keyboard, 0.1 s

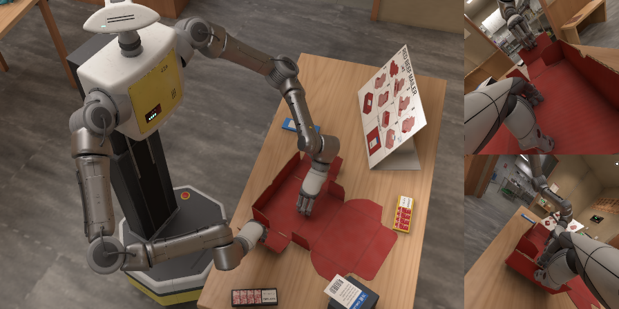R -5 1509 843, 19 95 26, 55 -33 77, 0, tips 17 41 133, 24 55 135, 7 56 134, -11 55 132. L 188 1574 1025, 0 100 -1, 46 1 89, 75, tips 11 -4 133, 24 -96 135, 6 -95 134, -11 -97 131. Base. Camera 1592, -4 78 62, 100 5 0

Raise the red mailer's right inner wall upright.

R> d4 r7 w5 k2 j2 L> x2
